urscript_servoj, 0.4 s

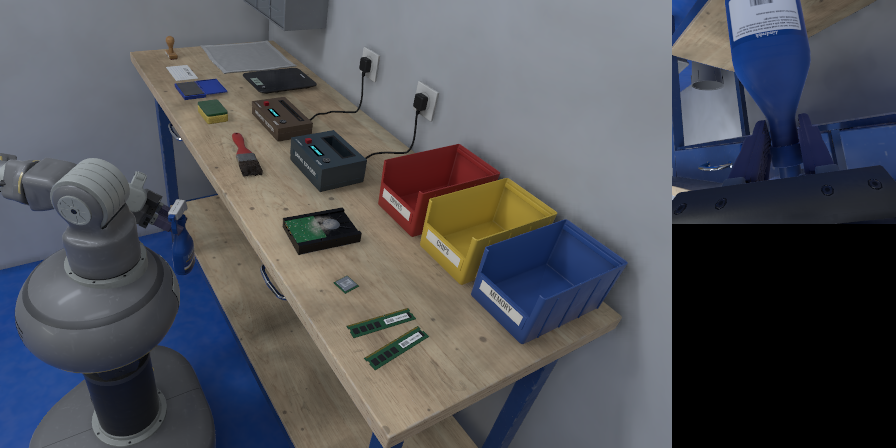R joints -141 89 -56 135 45 28 84, 236 194 726, 75 -43 -50, 50 86 0, 32. Torso joints 18. Camera -19 -933 1611, 45 66 -60, 86 -50 10
servoj([-2.4537, 1.5573, -0.9783, 2.3604, 0.7809, 0.4836, 1.4737])
rq_move(167)
set_torso([0.018])

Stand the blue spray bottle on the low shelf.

servoj([-2.4146, 1.7855, -0.8020, 2.1250, 0.8629, 0.4905, 1.6404])
rq_move(254)
